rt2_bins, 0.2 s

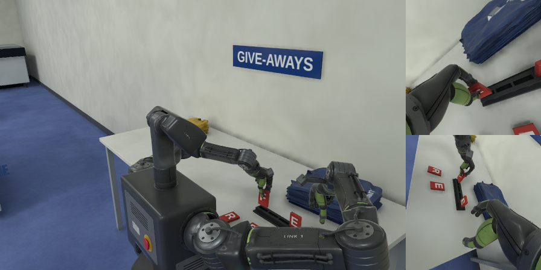R 476 -179 209, 2 1 -100, 57 82 2, 66, tips 15 6 124, 24 88 126, 6 87 125, -10 40 66, -21 39 59. L 556 155 100, 2 4 -100, -99 -16 -2, 6, tips 17 -34 125, 25 -55 127, 8 -56 126, -10 -43 56, -22 -42 51. Base. Camera -341 -766 828, 51 79 -34, 83 -55 -3

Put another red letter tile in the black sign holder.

0 128 128 128 128 128 128 78 128 128 128 128 128 128 128 128 128 128 128 128 128 128 128 128 128 125 128 128 128 255 128 128 128 127 127 129 128 130 127 128 128 128 128 128 128 128 128 128
